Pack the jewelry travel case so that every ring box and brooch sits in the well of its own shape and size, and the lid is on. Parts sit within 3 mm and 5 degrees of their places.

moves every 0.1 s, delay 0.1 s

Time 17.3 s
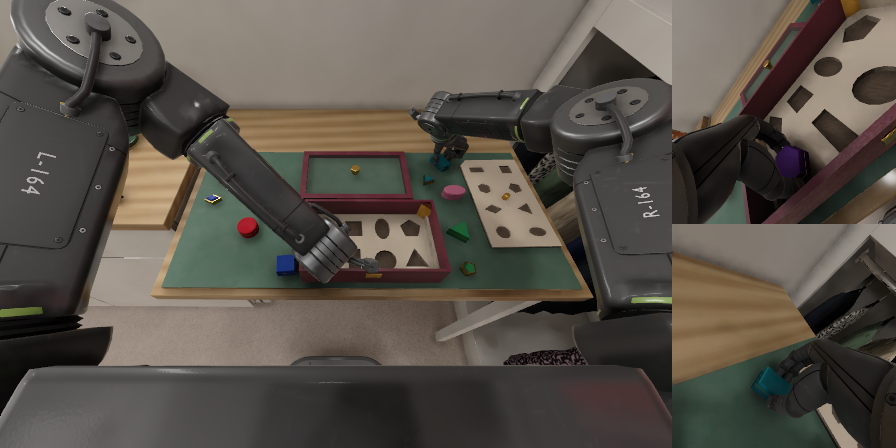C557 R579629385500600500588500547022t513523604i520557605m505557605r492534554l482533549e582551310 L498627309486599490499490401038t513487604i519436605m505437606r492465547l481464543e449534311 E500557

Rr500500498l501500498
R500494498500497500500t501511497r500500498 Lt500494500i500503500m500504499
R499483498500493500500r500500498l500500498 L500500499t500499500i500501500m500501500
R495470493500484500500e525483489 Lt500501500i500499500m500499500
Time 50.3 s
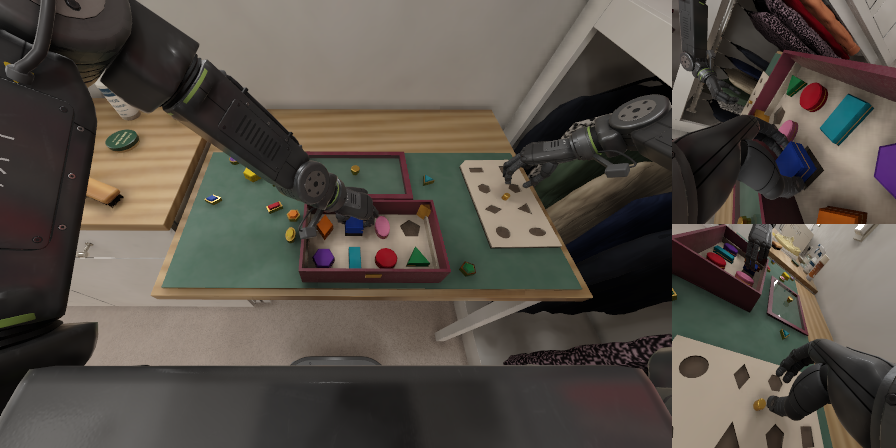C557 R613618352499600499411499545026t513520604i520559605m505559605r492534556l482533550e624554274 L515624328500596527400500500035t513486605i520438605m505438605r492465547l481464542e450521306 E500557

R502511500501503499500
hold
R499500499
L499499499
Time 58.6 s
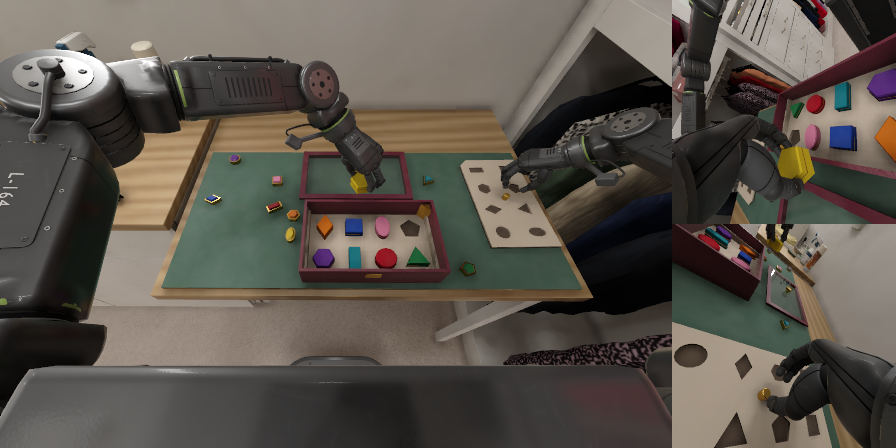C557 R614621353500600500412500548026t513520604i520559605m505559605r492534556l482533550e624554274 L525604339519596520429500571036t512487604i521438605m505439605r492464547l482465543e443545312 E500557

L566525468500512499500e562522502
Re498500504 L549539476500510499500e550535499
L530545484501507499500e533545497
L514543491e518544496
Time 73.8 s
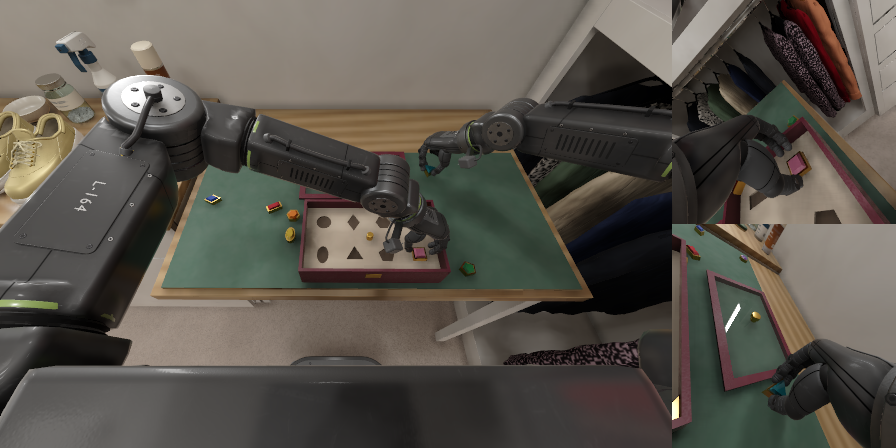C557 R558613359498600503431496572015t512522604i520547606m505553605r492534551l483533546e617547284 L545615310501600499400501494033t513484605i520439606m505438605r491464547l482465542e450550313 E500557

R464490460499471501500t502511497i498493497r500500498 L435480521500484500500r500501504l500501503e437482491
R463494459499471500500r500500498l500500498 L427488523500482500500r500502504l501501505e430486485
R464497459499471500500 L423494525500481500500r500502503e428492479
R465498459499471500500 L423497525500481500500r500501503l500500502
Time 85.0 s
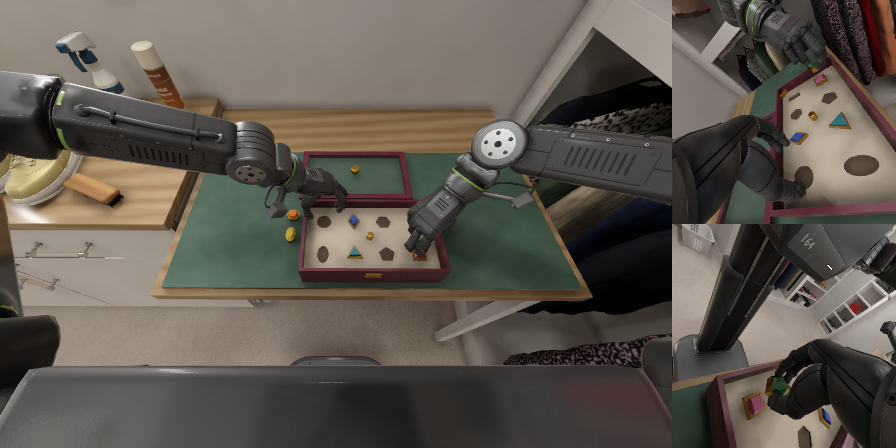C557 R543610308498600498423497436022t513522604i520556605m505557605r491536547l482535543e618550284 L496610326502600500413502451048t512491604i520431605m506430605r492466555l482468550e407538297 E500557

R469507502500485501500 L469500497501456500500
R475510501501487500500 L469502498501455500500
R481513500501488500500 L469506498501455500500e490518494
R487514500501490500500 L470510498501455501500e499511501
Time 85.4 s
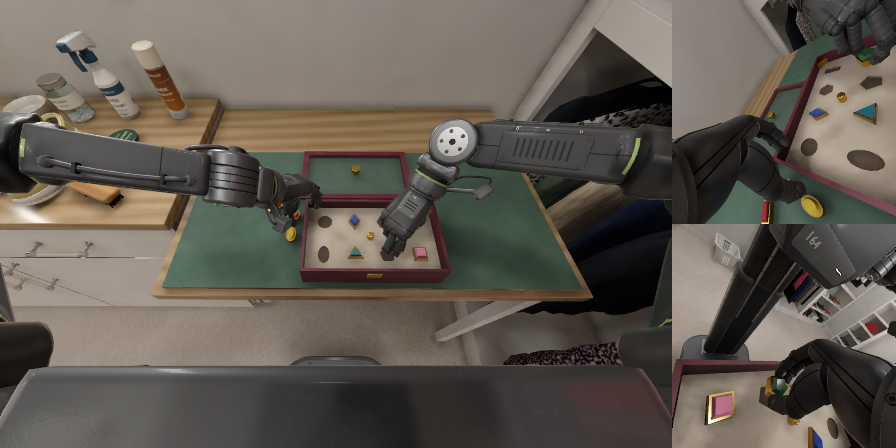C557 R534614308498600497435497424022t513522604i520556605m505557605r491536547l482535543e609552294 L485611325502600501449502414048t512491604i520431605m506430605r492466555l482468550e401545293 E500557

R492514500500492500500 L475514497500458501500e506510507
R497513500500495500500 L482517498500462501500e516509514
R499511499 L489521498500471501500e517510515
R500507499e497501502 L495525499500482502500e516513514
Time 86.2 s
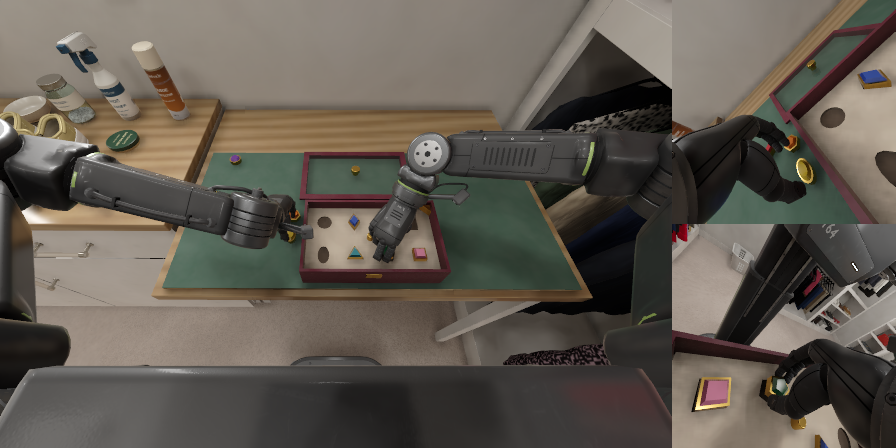C557 R532620309498600497441497420022t513522604i520556605m505557605r491536547l482535543e605554297 L477622325500600502498502400048t512491604i520431605m506430605r492466555l482468550e406551298 E500557

L500500499
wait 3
R501499499
L501500499
hold
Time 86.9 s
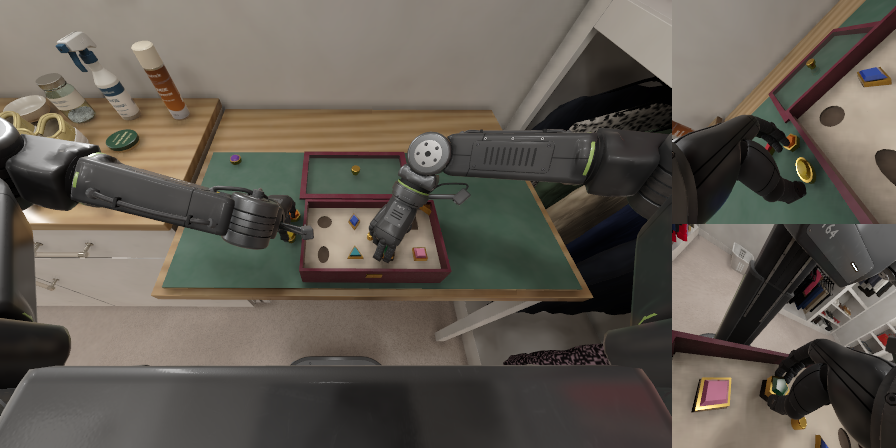C557 R532620309498600497441497420022t513522604i520556605m505557605r491536547l482535543e606554297 L478623325500600502498502400048t512491604i520431605m506430605r492466555l482468550e406551298 E500557

hold
hold
hold
R500501499500499501500 L500509499
R501502499t500510498 L500518500t500497500i500503500m500502500
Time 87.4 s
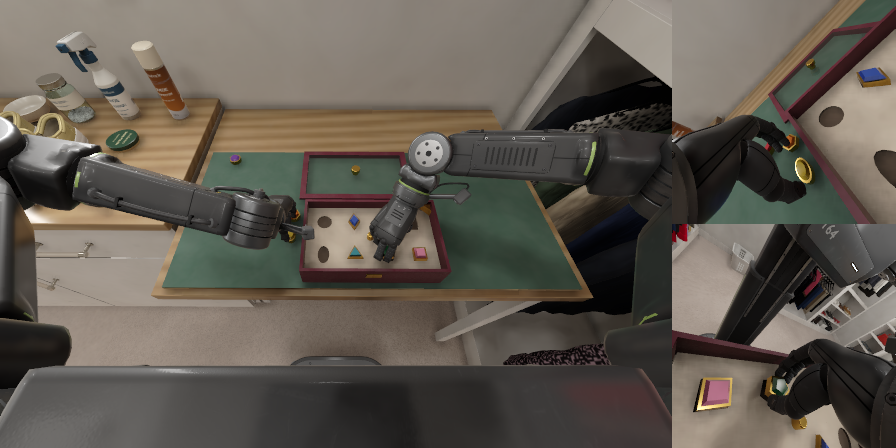C557 R532620309498600497441497420022t513522604i520556605m505557605r491536547l482535543e606554297 L478623325500600502498502400048t512491604i520431605m506430605r492466555l482468550e407552299 E500557

R501504499 L500523500501499500500t500495500i500505500m500505500
R501504499500499500500 L500522499t500495500i500505500
R500505499 L500515499t500495500i500505500m500505500
R500504498 L500508498t500496500i500504500m500504500
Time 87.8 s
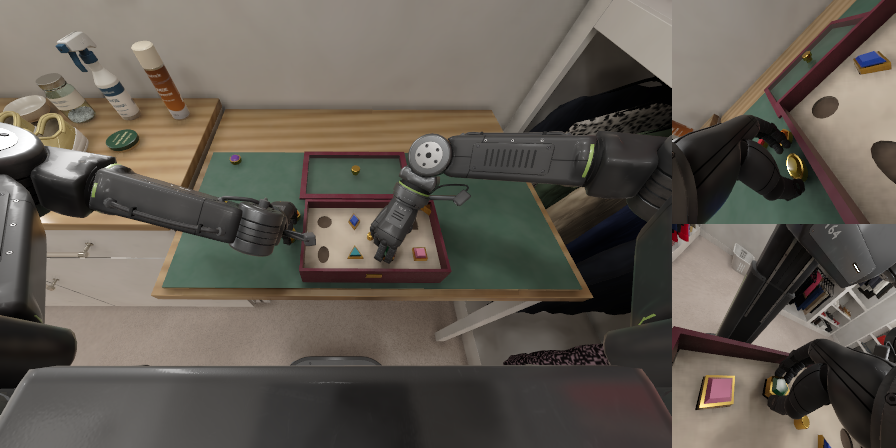C557 R532621309498600497442496419022t512522604i520556605m505557605r491536547l482535543e606555297 L478630325500600503499503400039t513487604i520436605m506435605r492466555l482468550e408557299 E500557

R500503498 Lt500496500i500504500m500504500
L500501499t500496500i500504500m500504500
Lt500499500i499500500m499500500
Lt500494499i499502500m499502500r500500499
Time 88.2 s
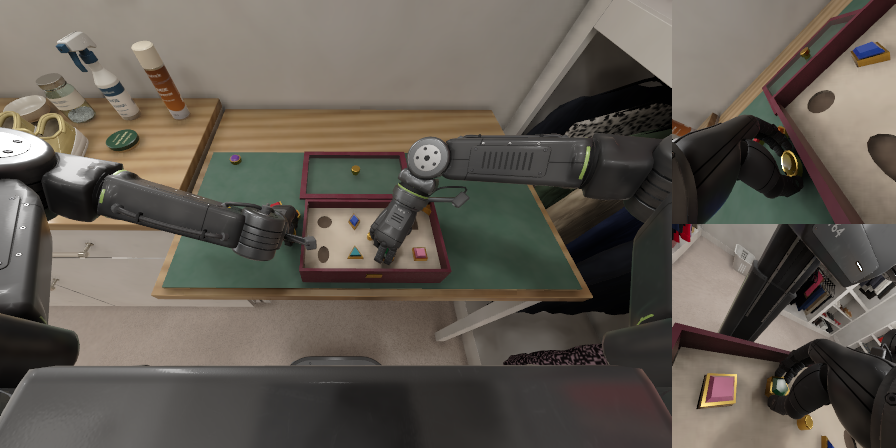C557 R532622309498600497442496419022t512522604i520556605m505557605r491536547l482535543e605556297 L478632325500600503499503400033t513484605i520439605m506438605r492466555l482468550e408558299 E500557

Lt501490498i499504499m500504499r500500497l501499498
hold
Rt501505499i500498500m500497499 L499496499t500493499i500503500l501500498e501494501
R500501499t501500500i500500501m500499500 L499490499r500500498l500500498
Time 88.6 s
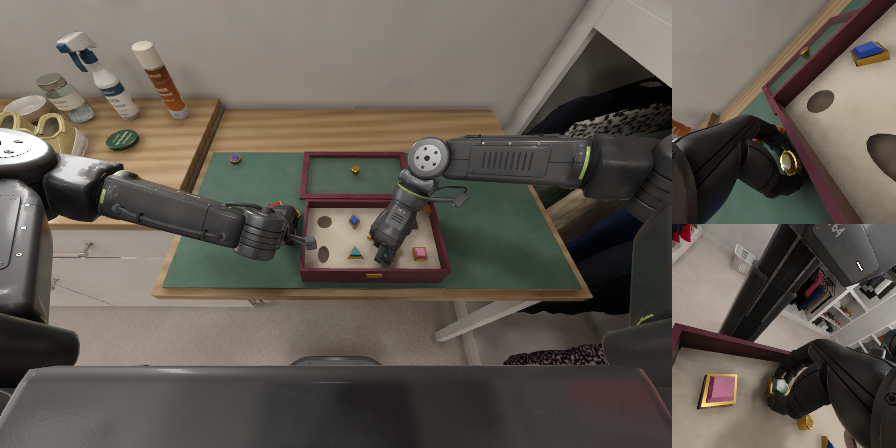C557 R532622309498600497442497419022t512522604i520556605m505557605r491536547l482535543e605556297 L478631325500600503499503400032t513483604i520439605m505438605r492466552l483467548e408557299 E500557

Rt500499500i500501500m500501500 L500482499r500500498l500500498
Rt500498500i500501499m500501500 L501473499i499503499r500500498l500500498
R500500500t500497500i500502499m500502499 L503466500e499475499
R500499500t500496500i500503500m500503500 L505460501r500500498l500500498e504462501
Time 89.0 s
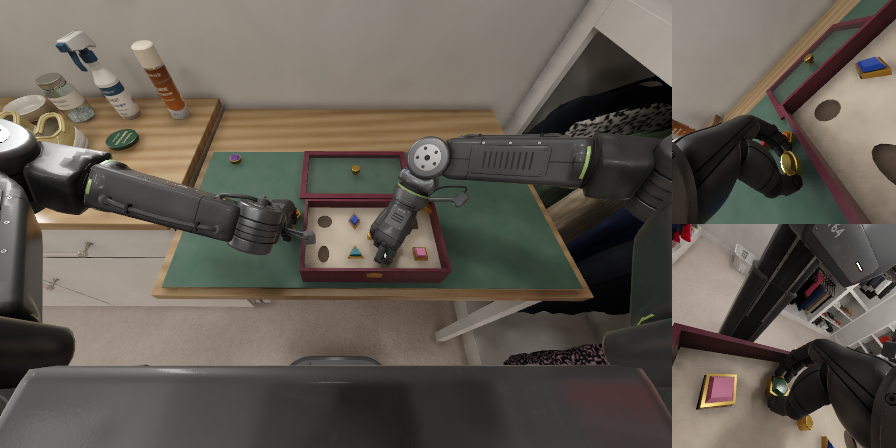C557 R532622309498600497442497419025t512521604i521558605m505559605r491536547l482535543e606556297 L478623325500600503499503400032t512483604i520439605m505438605r492466550l482467545e407551299 E500557

R500491500500502500500t500494500i500504500m500504500 L511460501e515451505
R500479499500505500500i500502500m500502500 L520463501t501491499i500504500r499499498l500499499e528448509
R501463501501513500500t500498500r500500503l500499501 L528473495t501491498i500504499m500505498l500499499e539453513
R503447505501524500500i499501500r500499503l500498505 L533484485t501489498i499506499m500507498e548461515
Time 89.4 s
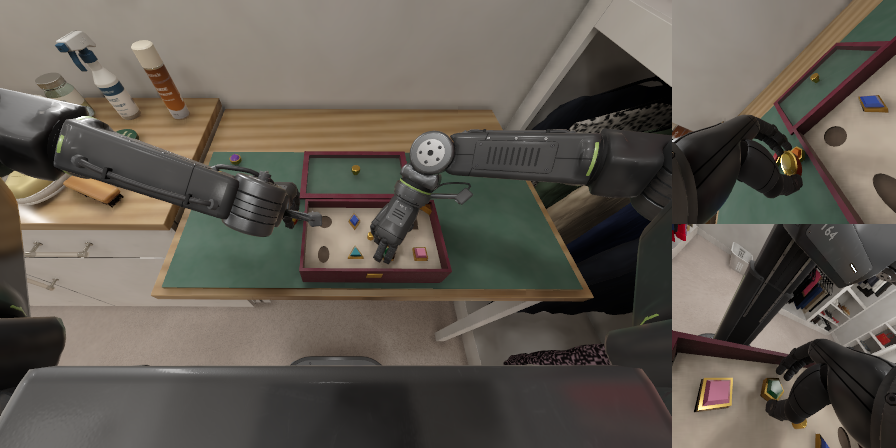C557 R532616309498600498437497422033t512516604i521561605m505562605r491536548l482535543e607553295 L484611325500600503499503400032t513483604i520439605m505438605r491465548l482466544e415535301 E500557

R507438515501534499500t501501500r500498506l500499503 L532494475500499500500r500499499l500499499e553466514
R512435527500540499500r500500503 L529500467t500488498i499506499e555470511
R517442543500544499500t501502500i500499500m500499500r500499505l501500504 L524503465r500499499e554475507
R521454556500545500500t501506499i500497499m500497499r500500502l501499503 L518508467e550482505
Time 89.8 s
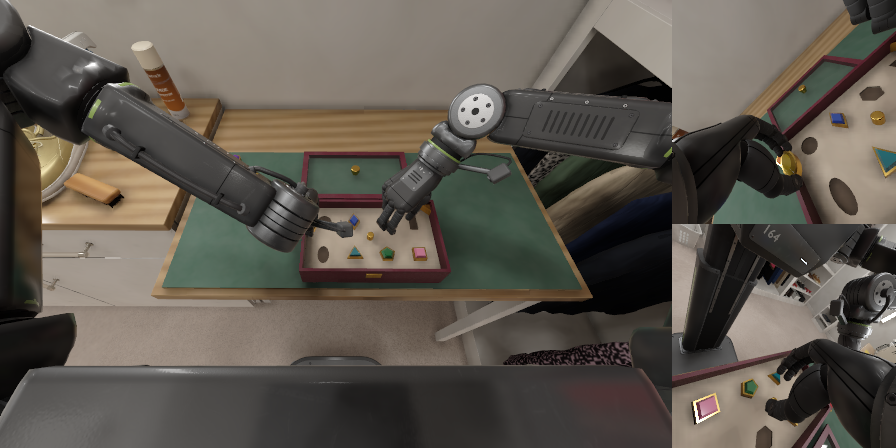C557 R535596317499600499410499456033t513517604i520562605m505562605r491534553l482533547e615544288 L494611316500600503500503400031t512483604i520440605m505438605r492464547l482465543e433525306 E500557

R524469565500545500500t500501500i501500500m500499500r500499502l501499503 L513512473e542492505
R526482568500543499500t500504500i500498500m500498500l500500501 L508517480t501489498i499505499m500506499e532504506
R525492563500539499500t500499501i500500501m500500501r500500501 L505517488t501491498i499504499m500505499e520511507
R521497555501533499500t500502500i500499500m500499500 L502516493
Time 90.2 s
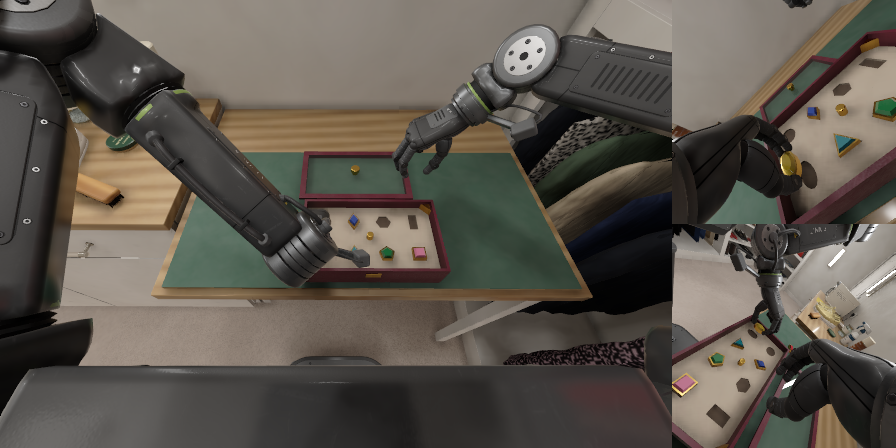C557 R544588339499600499400499505027t513520604i520560605m505560605r491533555l482533550e615540286 L498616309500600503500503400031t512483604i520440605m505438605r492464547l482465543e445524308 E500557

R516499544501527499500t500498500m500501500 L500513497
R512500533501521499500 L499509498
R508500522501514499500 L499505498
hold
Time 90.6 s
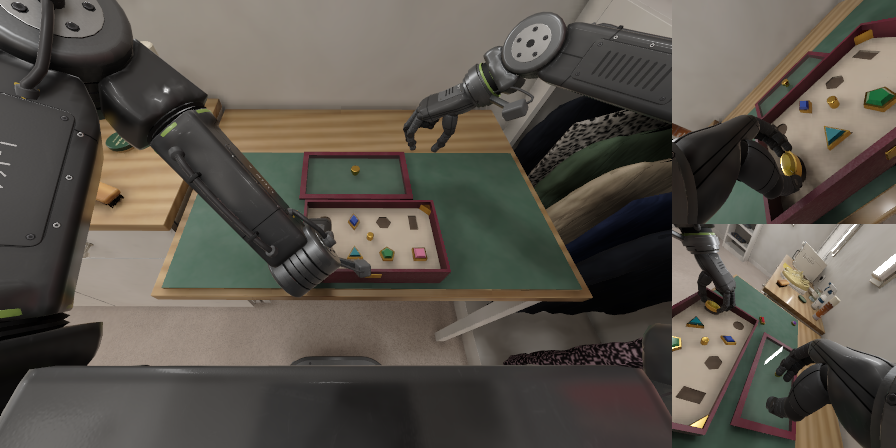C557 R549588352499600499405499531029t513519604i520560605m505561605r491534556l482533550e614539287 L498619308500600503500503400031t512483604i520440605m505438605r491464547l482465543e446528309 E500557

R502500504501503499500
hold
hold
R499499499
hold
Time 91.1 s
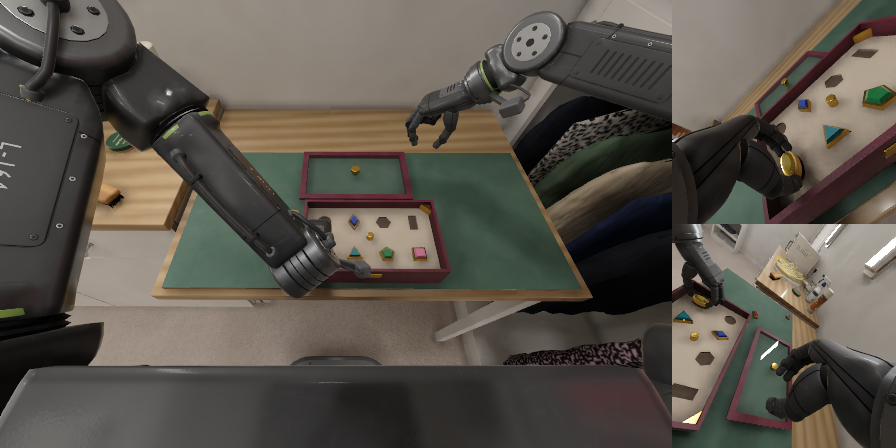C557 R549588354500600500406500534029t513518604i520560605m505561605r491534556l482533550e614539287 L498620308500600503500503400031t512483604i520440605m505438605r491464547l482465543e447528309 E500557

hold
R498499499
R497499499
L498499499
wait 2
L499500499
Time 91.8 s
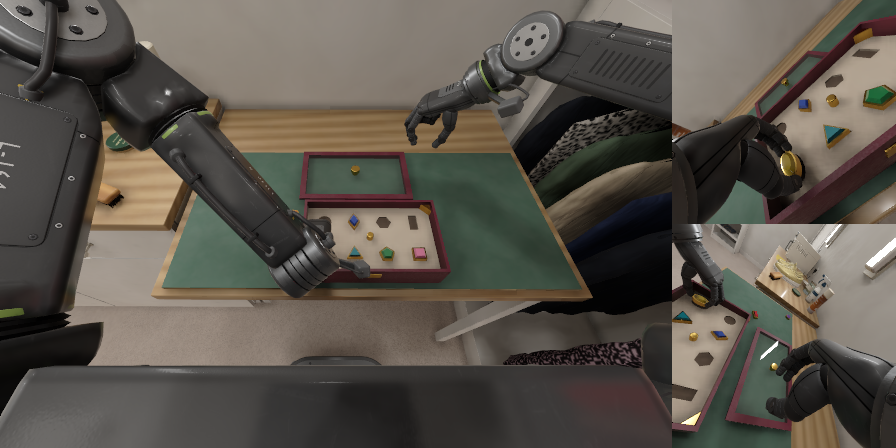C557 R549588354500600500406500534029t513518604i520560605m505561605r491534556l482533550e614539287 L498620308500600503500503400031t512483604i520440605m505438605r491464547l482465543e446528309 E500557

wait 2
L499501499
L499502499500501500500
L499503499
L499504499
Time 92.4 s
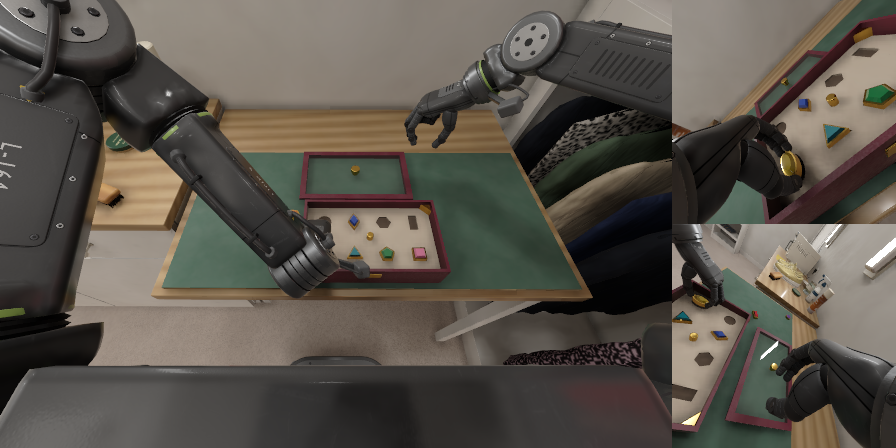C557 R549588354500600500406500534029t513518604i520560605m505561605r491534556l482533550e614539287 L498620308500600503499503400031t512483604i520440605m505438605r491464547l482465543e446529309 E500557

L499505499
L499505499
hold
hold
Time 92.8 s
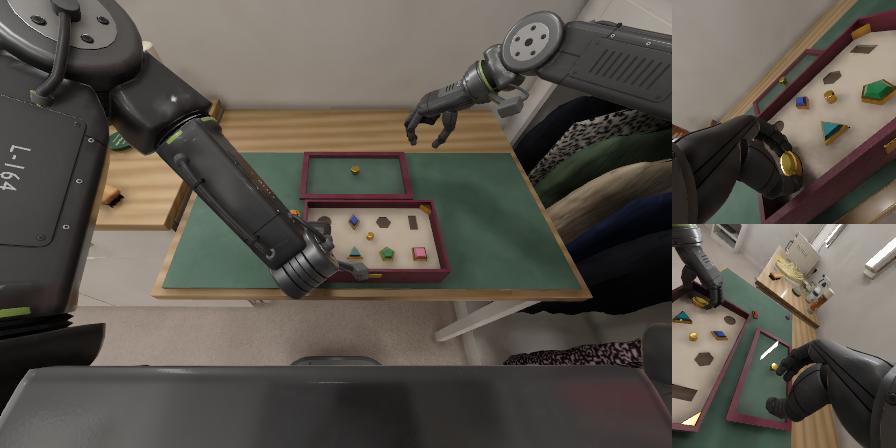C557 R549588354500600500406500534029t513518604i520560605m505561605r491534556l482533550e614539287 L498622308500600503499503400031t512483604i520440605m505438605r491464547l482465543e447530310 E500557

hold
hold
L499500499t501496500i500502500m500503500
Lt500501500i500501500m500501500
Li500499500m500499500
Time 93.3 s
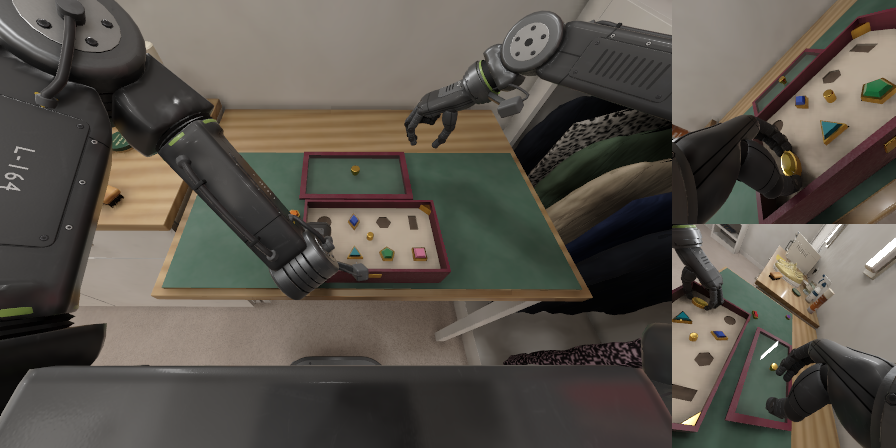C557 R549588354500600500406500534029t513518604i520560605m505561605r491534556l482533550e614539287 L498622308500600503499503400033t512484604i520440605m505438606r492464547l482465543e447530310 E500557

Lt500502500i500498500m500498500
L499499499t500502500i500497500m500497500
L499496499t500503500i500497500m500497500
L498484501501501499500t500504500
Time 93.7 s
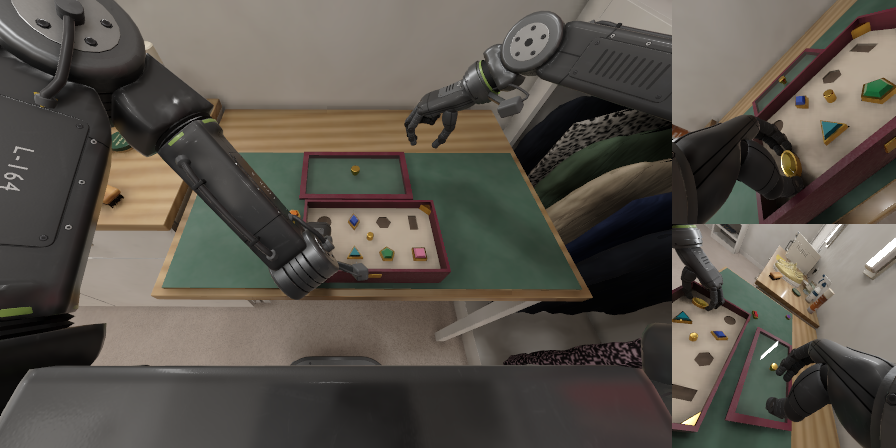C557 R549588354500600500406500534029t513518604i520560605m505561605r491534556l482533550e614539287 L498622308500600503499503400038t512486604i520437605m505435606r491464547l482465543e446530310 E500557

L495472506t500502500i500498500r500502502l500502502e483474489
L483467524500501500500i500498500r500503503l500502504e465468482
L471471542500501500500t500499500r500501505l500500503e450471477
L462482557500502500500r500500504l501500502e435492479
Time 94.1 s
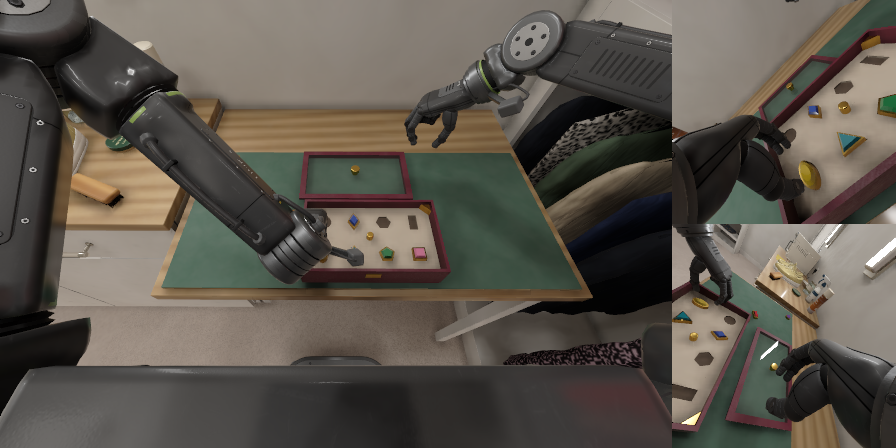C557 R549588354500600500406500534029t513518604i520560605m505561605r491534556l482533550e613539288 L493613315500600503498503400041t512488604i520434605m505434606r492467550l482467546e436521305 E500557

L458495562r500501503l501500501e429519483
R499499499 L461511558500502500500r500500502l500500501e436543490
L467525548r500500502l500500501e450556495
L477532531l500500501e468555499
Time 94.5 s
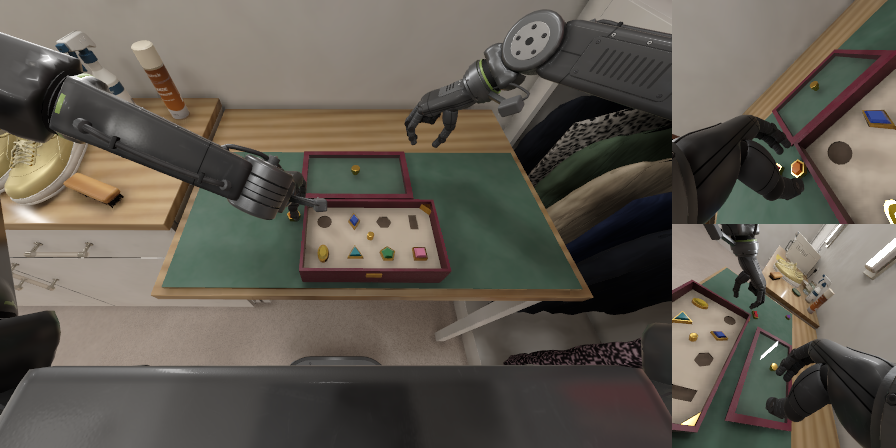C557 R549587354500600500406500534029t513518604i520560605m505561605r491534556l482533550e614539287 L481614335501600502495502400041t512487604i520434605m505434606r492467554l482467547e416531301 E500557

L486531516501501501500r500500502l500500501e480546500
L494521505l500500501
L498511500501500500500l500500501
Ll500500501
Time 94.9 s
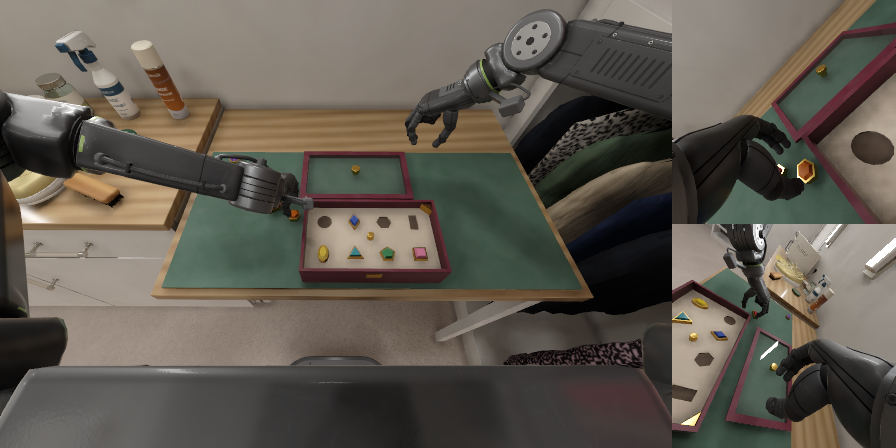C557 R549587354500600500406500534029t513518604i520560605m505561605r491534556l482533550e614539287 L478622339500600502494502400041t512487604i520434605m505434606r492467555l482467549e411542301 E500557

hold
Ll501500501
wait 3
L501499499
hold
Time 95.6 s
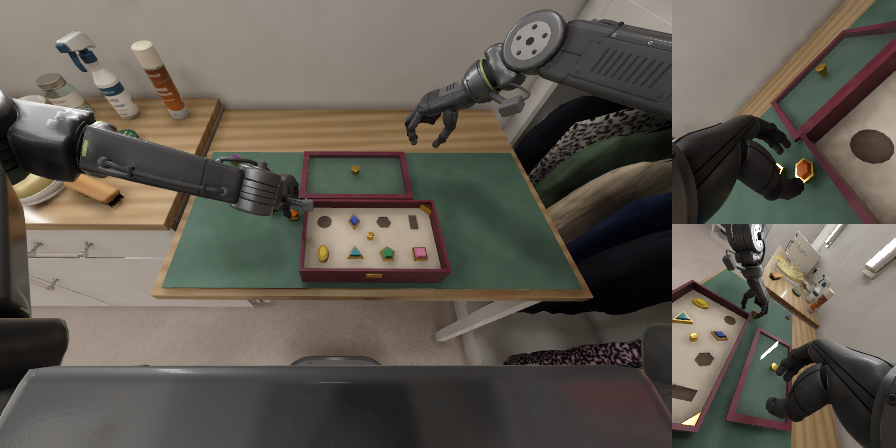C557 R549587354500600500406500534029t513518604i520560605m505561605r491534556l482533550e614539287 L478622339500600503495503400041t512487604i520434605m505434606r492467556l482467550e411543301 E500557

hold
L500500499
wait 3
L500509499
L500518500500499500500t500497500i499503500m500503500
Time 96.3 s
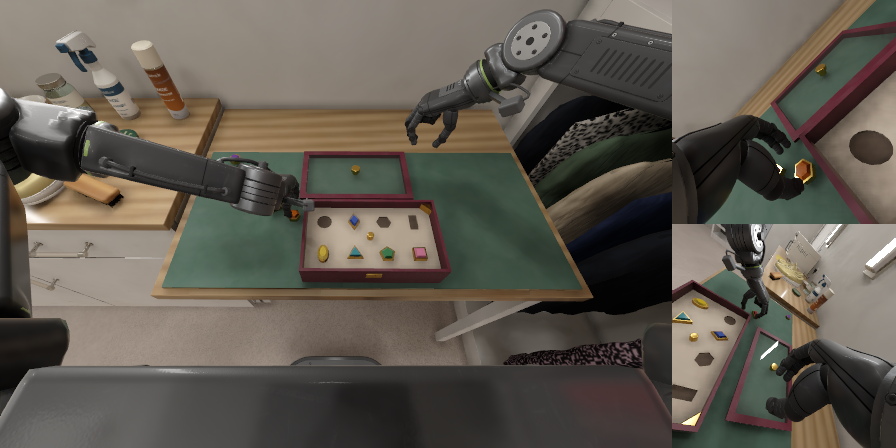C557 R549587354500600500406500534029t513518604i520560605m505561605r491534556l482533550e614539287 L478623339500600503495503400041t512487604i520434605m505434606r492467556l482467550e411543301 E500557

L500524500t500495500i499505500m500505500
L499522500i500505500m500506500
L499516499t500496500i500505500m500506500
Lt500496500i500505500m500506500
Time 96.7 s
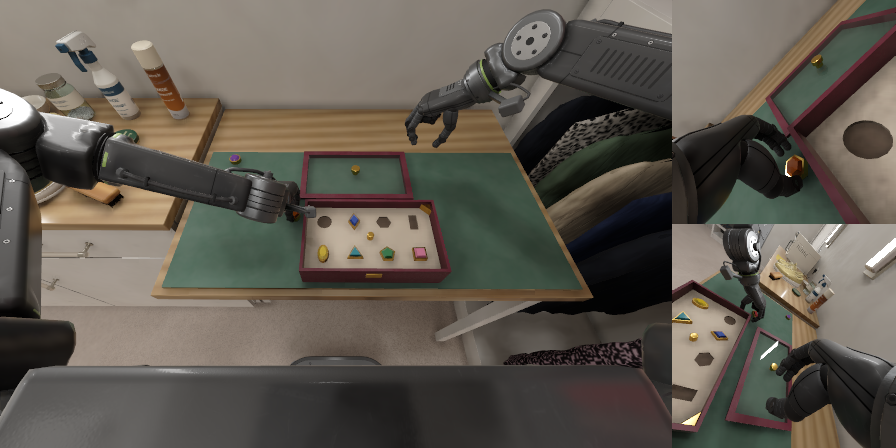C557 R549587354500600500406500534029t513518604i520560605m505561605r491534556l482533550e614539287 L478630340500600503495503400031t512483604i520439605m505439606r492467556l482467550e412549302 E500557

Lt500496500i500505500m500506500
Lt500501500i500505500m500501500
Lt500497500i500501500m500502499
Lt501491498i499502499m500504498r500499498l500500499
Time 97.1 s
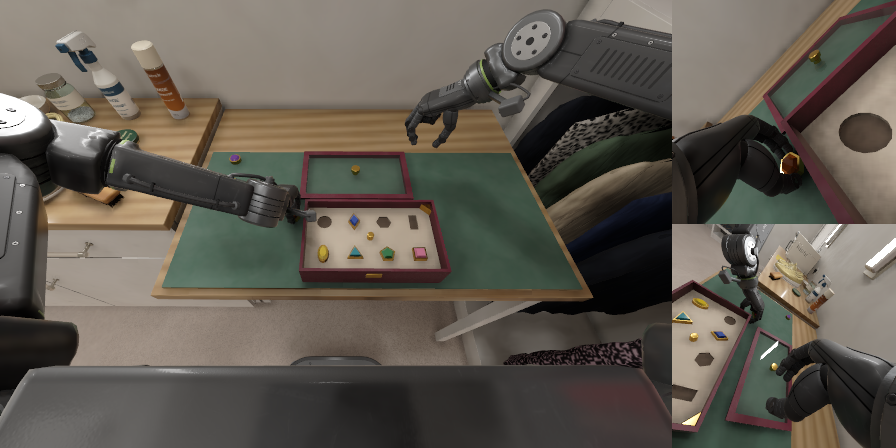C557 R549587354500600500406500534029t513518604i520560605m505561605r491534556l482533550e614539287 L478631340500600503495503400027t512482605i520443606m505443606r492467556l482467550e412549302 E500557

Lt502486497i499504499m500506498r500500497l500500498
hold
L500493499t501487497i500506499m500507498r500500498l500500498
L500480499r500500498l501500498e498484498
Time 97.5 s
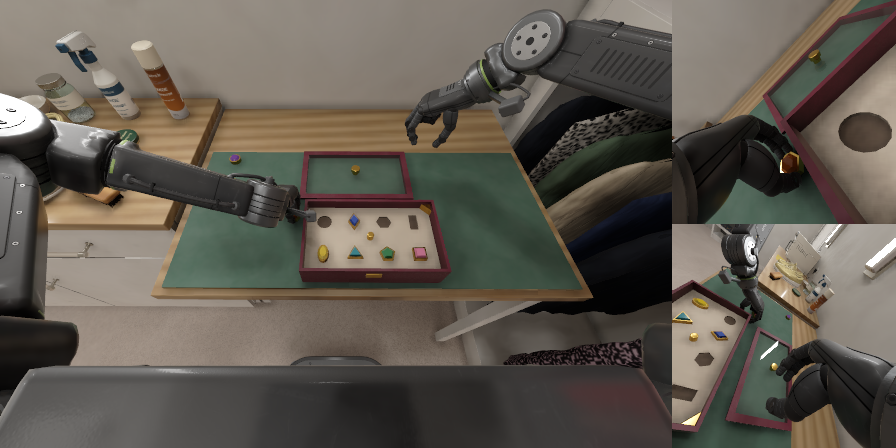C557 R549587354500600500406500534029t513518604i520560605m505561605r491534556l482533550e614539287 L478631339500600503495503400025t513480604i520443606m506443605r492467553l482467548e412549302 E500557

L501463499t500488497r500500498e495474495
L502447498500502500500r500500498l500500498e494464491
L516446495500510500500
L538458491500521500500r500500498l500500498
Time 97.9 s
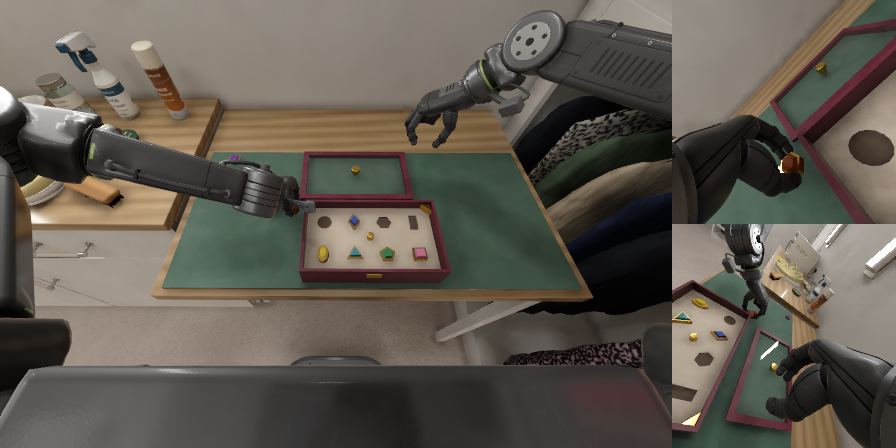C557 R549588354500600500406500534029t513518604i520560605m505561605r491534556l482533550e614539287 L479619339500600503494503400025t512480604i520443606m506443606r492467551l482467545e411539300 E500557

L557475487500530500500e526482511
L567488486500534500500e537489517
L569495485500535500500t501488497r500499498l500499499e541493518
L568498485500535500500e543496517
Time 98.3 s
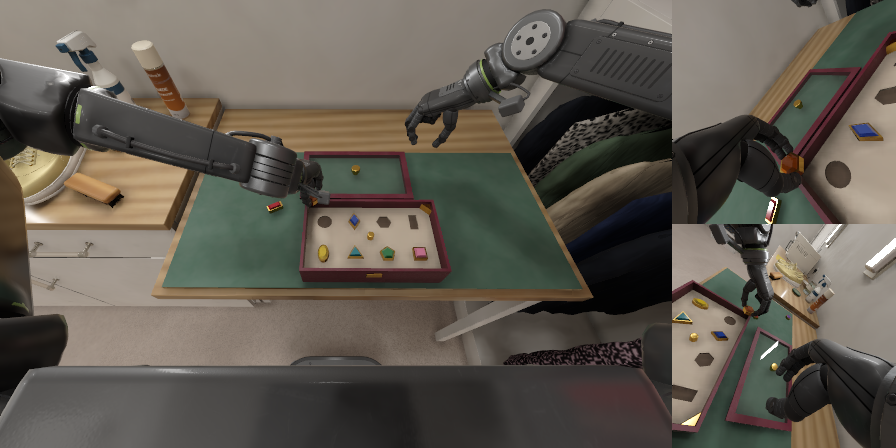C557 R549587354500600500406500534029t513518604i520560605m505561605r491534556l482533550e614539287 L497610336501600503462503408025t512480604i520443606m506443606r492467549l482467544e421534305 E500557

L566501484500534499500e544498515
L564504485500533499500
L558508487500530499500
R499499499 L550513489500527499500i499506498r499499499l500499499e536516511
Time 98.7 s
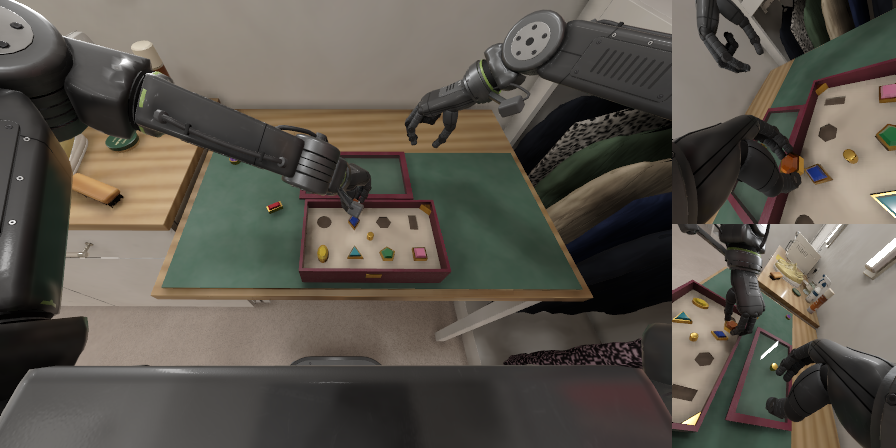C557 R549587354500600500406500534029t513518604i520560605m505561605r491534556l482533550e614539287 L519611331501600502429502429025t512480604i520443606m506443606r492466548l482466543e437533309 E500557

L536517492500521499500e522524509
L522519494500515498500e510530507
Re498497501 L510517497500510498500e502528505
L503512498e499521503
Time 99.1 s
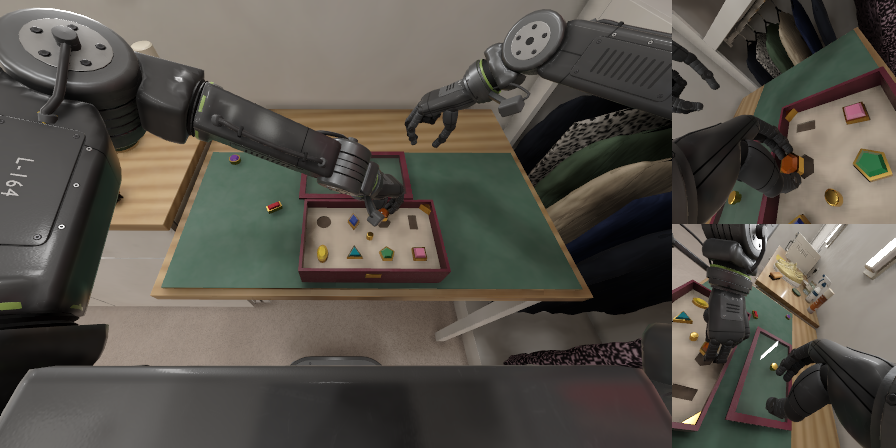C557 R549587354500600500406500534029t513518604i520560605m505561605r491534556l482533550e613539287 L531616329502600501415502448024t512480604i520444605m506443606r491465547l482465542e442541312 E500557

L500507499
hold
L500501499
hold
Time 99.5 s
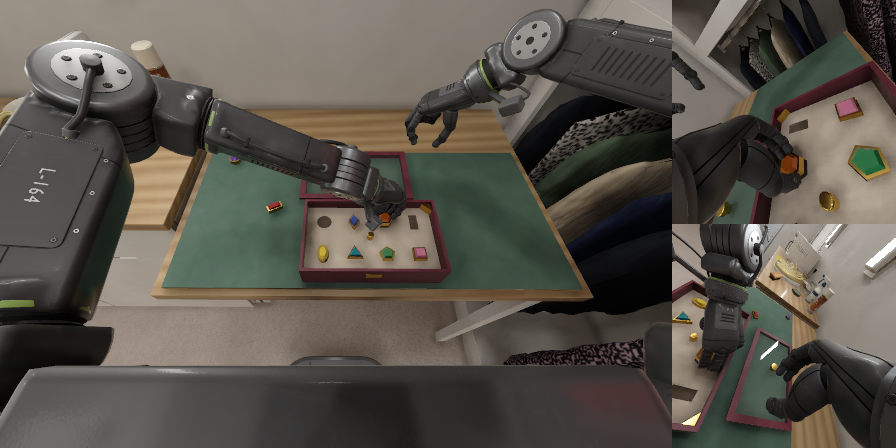C557 R549587354500600500406500534029t513518604i520560605m505561605r491534556l482533550e614538287 L532619329503600501413503451024t512480604i520444605m506443606r491465547l482465542e442544312 E500557

hold
Lt502487498i499505499m499507498r500499500
hold
hold
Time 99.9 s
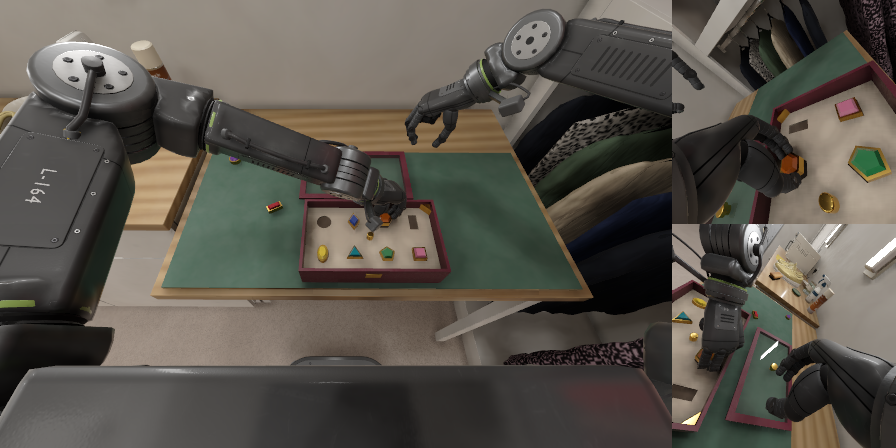C557 R549587354500600500406500534029t513518604i520560605m505561605r491534556l482533550e614538287 L532619329503600501413503451025t513480605i520443605m506444606r491465547l482465542e442544312 E500557

L498499499
hold
hold
hold
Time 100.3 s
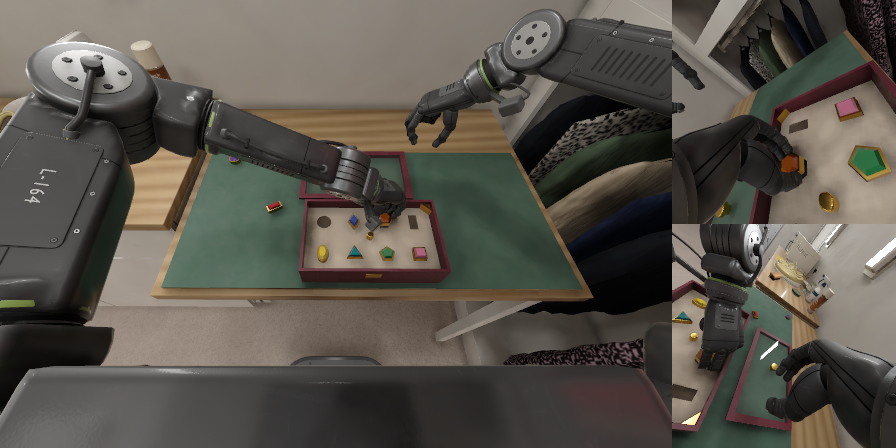C557 R549587354500600500406500534029t513518604i520560605m505561605r491534556l482533550e614538287 L532619329503600501413503451025t513480605i520443605m505444606r491464547l482465542e442544312 E500557

L499501499500502501500
L500502500500504501500e502505501
L500503500e500510501
L499504500t500487497e498513501
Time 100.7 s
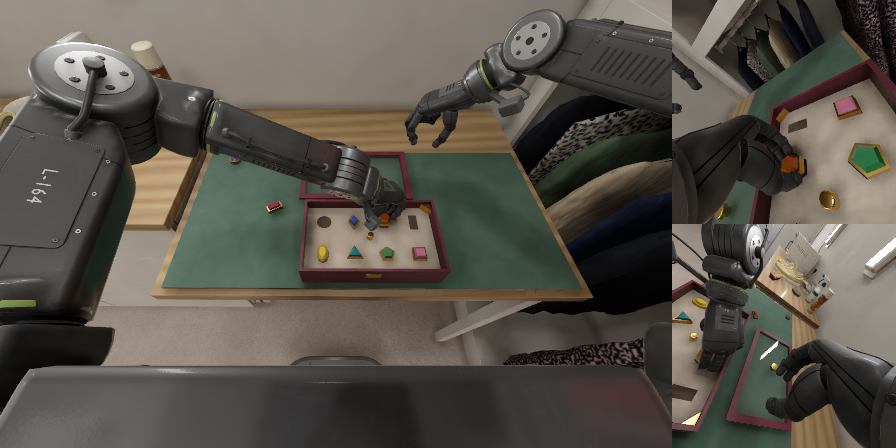C557 R549588354500600500406500534029t513518604i520560605m505561605r491534556l482533550e614538287 L532620329502600501412502453025t513480605i520443605m505444606r491464547l482465542e442546312 E500557

L498506499
L498505499
L499504498
hold
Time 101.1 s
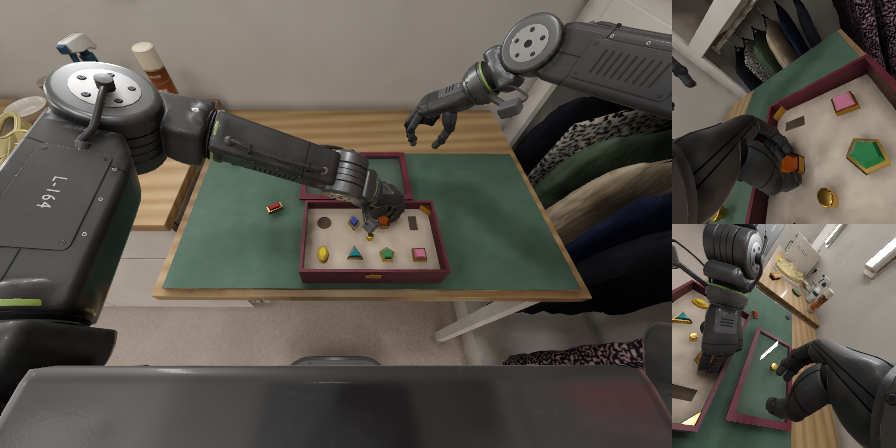C557 R549588354500600500406500534029t513518604i520560605m505561605r491534556l482533550e614538287 L532623329502600501411502454025t513480605i520443605m505444606r491464547l482465542e441549313 E500557

hold
hold
L499500499t500494499i500503500m500503499
Lt501500500i500501500m500501500
Lt500501500i500499500m500499500
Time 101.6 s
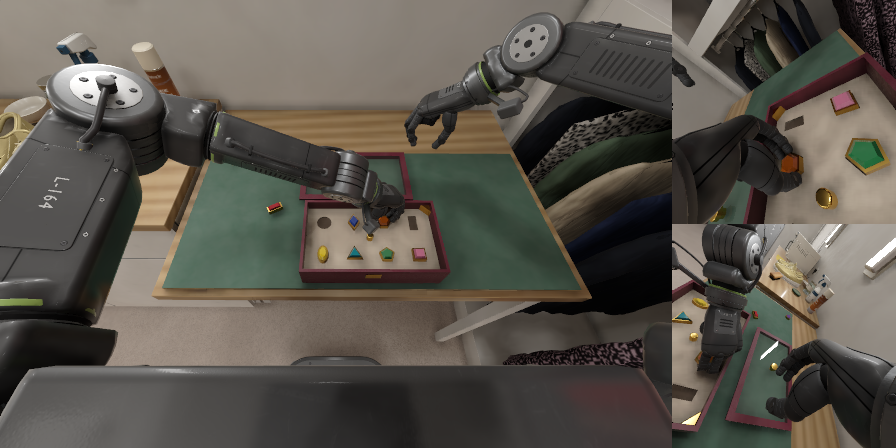C557 R549588354500600500406500534029t513518604i520560605m505561605r491534556l482533550e614538287 L532623329502600501411502454025t513480605i520443606m505443606r491464547l482465542e441549313 E500557

L499499499t500502500i500498500m500498500
Lt500502500i500497500m500498500
L499496499t500503500i500497500m500497500
L497485500500498500500t500504500i500496500m500495500r500500502l500501503
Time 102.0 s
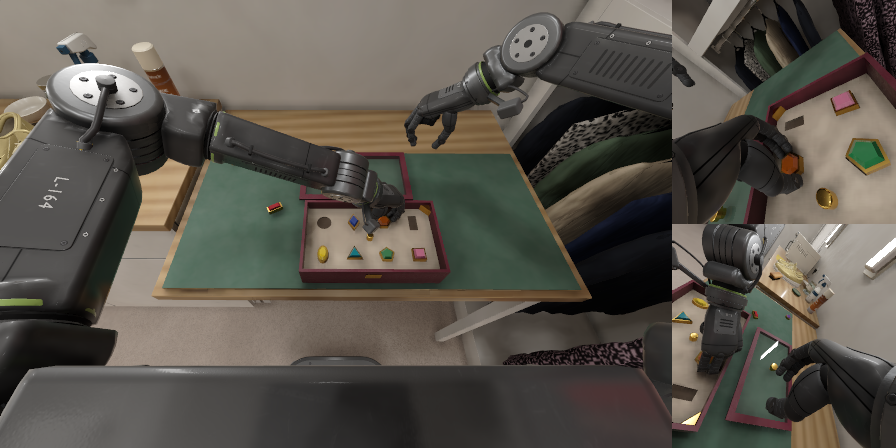C557 R549588354500600500406500534029t513518604i520560605m505561605r491534556l482533550e614538287 L532623329502600501411502454031t513483605i520440606m505440606r491464547l482465542e441549313 E500557

L492474503500495500500t500500499i500499500m500498500r500501503
L475470513500487500500t500504499i500495499m500494499r500502506l501502505
L457472523500480500500i500496500l500501502e464482490
L441480533500475500500i500496500r500500503l500500501e456488487
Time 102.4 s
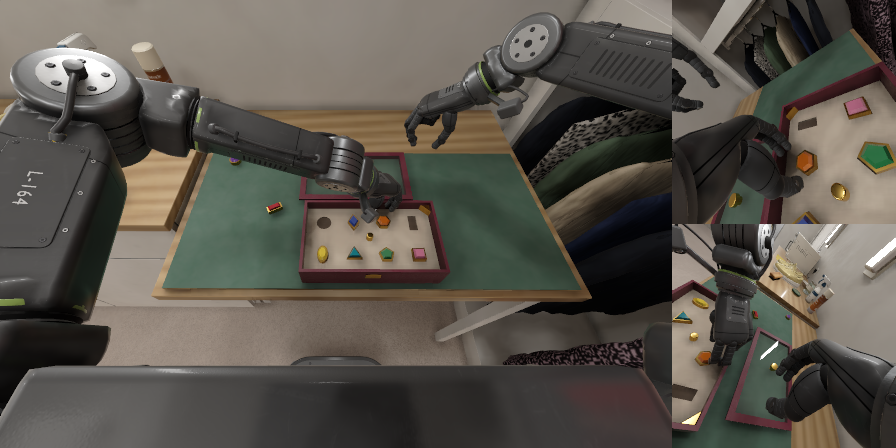C557 R549588354500600500406500534029t513518604i520560605m505561605r491534556l482533550e613538287 L525614333502600501418502443040t513487604i520435605m505434605r491466552l482467547e434544311 E500557

L433487538500472500500r500500502l500500501e455494485
L429493540500471500500r500500502e455497483
R497499499 L428497540500470500500e460501483
R485499497500503500500 L428499540501470500500r500500501l500500501e465501483
